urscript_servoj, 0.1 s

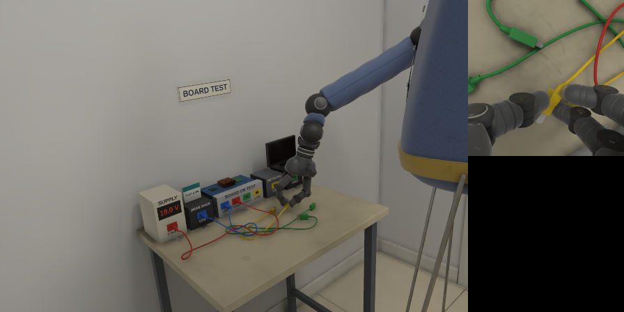R joints 52 66 -86 109 -44 -19 66, 634 -361 44, 23 24 -94, 55 76 33, 7, tips 0 -7 172, 15 27 160, -15 18 180. Torso joints 915. Base. Camera 53 648 585, 60 -74 -29, -79 -60 -10
servoj([0.9130, 1.1456, -1.5012, 1.8965, -0.7685, -0.3371, 1.1468])
rq_move(243)
set_thumb([0.000, -0.007, 0.172])
set_index([0.015, 0.027, 0.160])
set_middle([-0.015, 0.018, 0.180])
set_torso([0.915])
set_base([0.000, 0.000, 0.0000])

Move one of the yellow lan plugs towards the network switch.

servoj([0.9483, 1.1803, -1.5218, 1.8327, -0.7999, -0.1741, 0.8531])
rq_move(255)
set_thumb([0.000, -0.004, 0.170])
set_middle([-0.015, 0.006, 0.176])
